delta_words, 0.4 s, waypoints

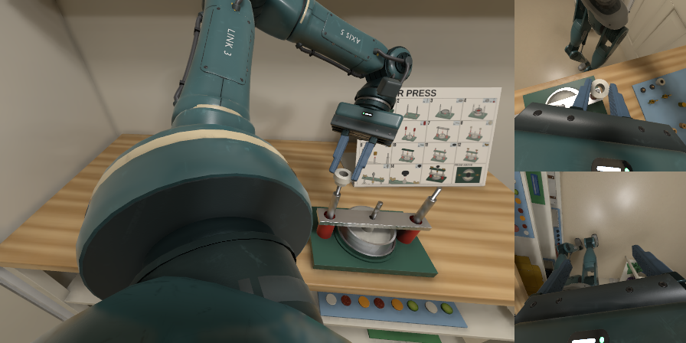R 350 219 -269, 0 100 0, 30 0 -95, 110. L 168 263 322, -38 73 -56, -83 0 55, 31. Base. Head 72 39. Camera 482, 0 64 77, 100 0 0

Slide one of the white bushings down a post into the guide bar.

R right 0 L down 25 close 31
